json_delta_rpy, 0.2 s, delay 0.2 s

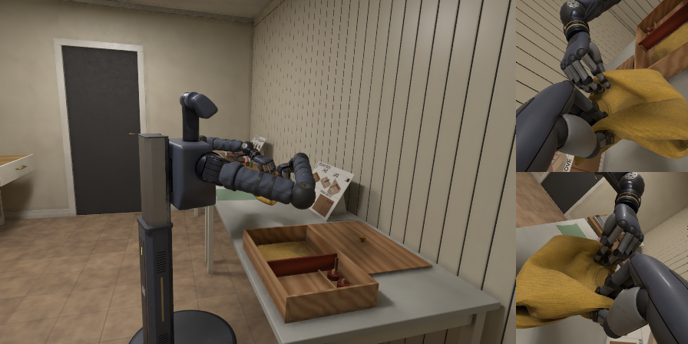R 499 -84 240, 25 35 -90, 3 93 37, 2, tips 14 29 123, 21 46 124, 4 47 126, -12 47 122, -28 49 109. L 499 30 240, 24 -35 -90, -3 93 -37, 4, tips 14 -33 125, 21 -53 126, 2 -51 126, -13 -48 122, -28 -49 109. Base. Camera -450 -1250 605, 55 81 -21, 83 -56 4

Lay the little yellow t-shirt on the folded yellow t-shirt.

{"right": {"position": {"x": -9.2, "y": -3.4, "z": 5.8}, "grip": 0.00}, "left": {"position": {"x": -8.5, "y": -3.7, "z": 6.7}, "grip": 0.00}}
